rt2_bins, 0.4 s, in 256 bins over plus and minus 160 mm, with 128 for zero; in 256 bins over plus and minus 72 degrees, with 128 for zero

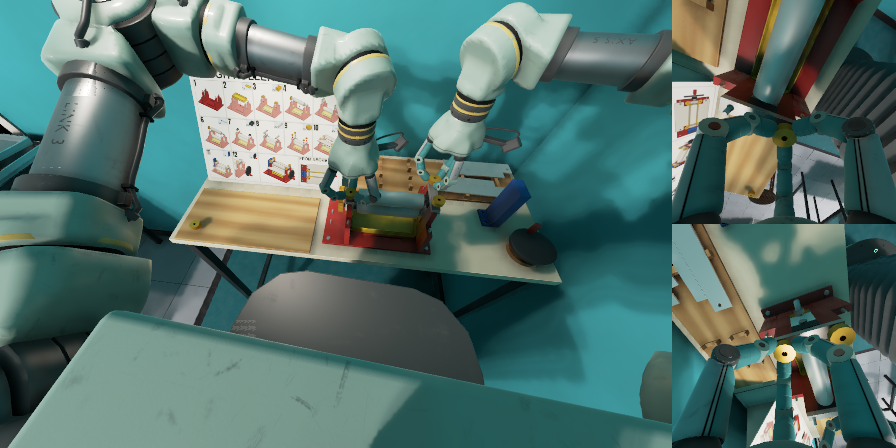R 499 -141 154, 0 0 -100, -70 72 0, 19, tips 0 -17 146, 16 9 146, -15 8 146. L 425 39 141, 0 0 -100, -55 -84 0, 20, tips 0 19 131, 14 -9 132, -16 -8 132. Base. Camera 98 13 510, 56 10 -83, 18 -98 0

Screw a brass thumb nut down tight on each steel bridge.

0 128 127 128 128 128 43 248 128 128 128 128 128 128 128 128 128 128 128 128 128 128 40 247 128 128 128 128 128 128 128 128 128 128 128 128
